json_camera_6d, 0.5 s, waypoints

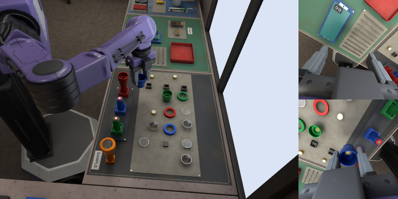R -33 -78 832, -4 65 76, -80 43 -41, 41. L -16 -447 1040, -5 66 75, 35 72 -60, 94. Base. Camera 722, 4 -66 -75
{"right": {"position": [-0.033, -0.078, 0.832], "rotation": [0.598, 0.621, -0.507, -0.801, 0.433, -0.414], "gripper": 0.041}, "left": {"position": [-0.016, -0.447, 1.040], "rotation": [0.937, -0.233, 0.259, 0.345, 0.718, -0.605], "gripper": 0.094}, "base": [0.000, 0.000, 0.000]}

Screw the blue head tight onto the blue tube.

{"right": {"position": [-0.106, -0.044, 0.801], "rotation": [0.995, -0.037, 0.091, 0.088, 0.754, -0.651], "gripper": 0.034}, "left": {"position": [-0.017, -0.447, 1.041], "rotation": [0.938, -0.236, 0.254, 0.345, 0.719, -0.604], "gripper": 0.094}, "base": [0.000, 0.000, 0.001]}
